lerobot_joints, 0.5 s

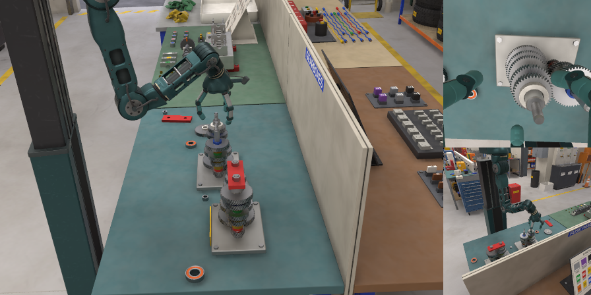R joints -11 1 121 27 -91 144, 398 110 200, 0 0 -100, -58 -81 0, 92, tips 0 -54 153, 47 27 152, -47 27 153. Torso joints 828. Base. Camera 201 -1336 914, 12 86 -50, 99 -16 -4
{"j1.pos": -10.6, "j2.pos": 1.0, "j3.pos": 121.0, "j4.pos": 26.5, "j5.pos": -90.7, "j6.pos": 144.2, "grip.pos": 62, "thumb_x.pos": 0.0, "thumb_y.pos": -54.5, "thumb_z.pos": 152.7, "index_x.pos": 46.7, "index_y.pos": 27.0, "index_z.pos": 152.5, "middle_x.pos": -46.7, "middle_y.pos": 27.0, "middle_z.pos": 152.5, "t1.pos": 827.6, "forward.pos": 0.0, "left.pos": 0.0, "turn_left.pos": 0.0}

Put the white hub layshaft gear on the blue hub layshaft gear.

{"j1.pos": -28.1, "j2.pos": 6.8, "j3.pos": 101.8, "j4.pos": 20.7, "j5.pos": -74.2, "j6.pos": 149.3, "grip.pos": 64, "thumb_x.pos": 0.0, "thumb_y.pos": -55.4, "thumb_z.pos": 152.6, "index_x.pos": 47.9, "index_y.pos": 27.8, "index_z.pos": 152.4, "middle_x.pos": -47.9, "middle_y.pos": 27.7, "middle_z.pos": 152.4, "t1.pos": 827.6, "forward.pos": 0.1, "left.pos": 0.0, "turn_left.pos": 0.0}
